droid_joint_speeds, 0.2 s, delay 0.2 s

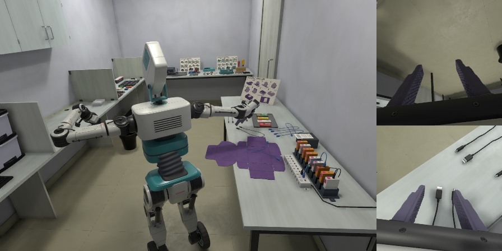R joints 131 109 -124 47 -68 75 -77, 284 -768 63, 56 13 -82, 23 -97 0, 62. L joints 112 91 -101 114 -67 70 147, 428 330 212, 33 -47 -82, 82 58 0, 70. Torso joints 322. Base. Camera -1173 359 860, 84 -37 -40, -42 -91 -6

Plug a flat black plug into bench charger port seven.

[0.46, -0.10, -0.78, -0.32, 0.33, -0.12, -0.29, 0.77, 0.00, 0.01, 0.00, 0.00, 0.00, 0.00, 0.00, 0.45, 0.000, 0.000, 0.000, 0.00]
